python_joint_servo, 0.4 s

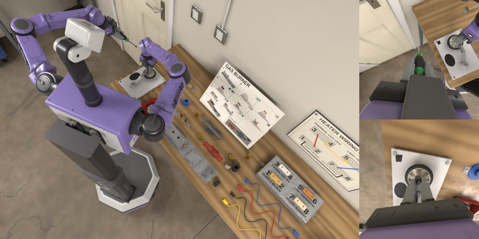R joints 94 4 67 68 78 85 43, 539 27 74, 0 0 -100, -11 -99 0, 15. L joints 120 58 53 98 102 51 131, 602 239 211, 40 -42 -82, -85 -50 -16, 25. Torso joints 819. Base. Camera -275 -451 1250, 44 13 -89, 40 -92 7
right.servo_j([1.647, 0.068, 1.175, 1.193, 1.365, 1.476, 0.754])
right.gripper.move(0.015)
left.servo_j([2.094, 1.020, 0.929, 1.706, 1.780, 0.892, 2.291])
left.gripper.move(0.025)
torso.move(0.819)
base.move(0.000, 0.000, 0.000)

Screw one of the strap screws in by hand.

right.servo_j([1.669, 0.064, 1.146, 1.203, 1.403, 1.447, -0.171])
left.servo_j([2.096, 1.021, 0.929, 1.707, 1.779, 0.892, 2.291])
left.gripper.move(0.009)
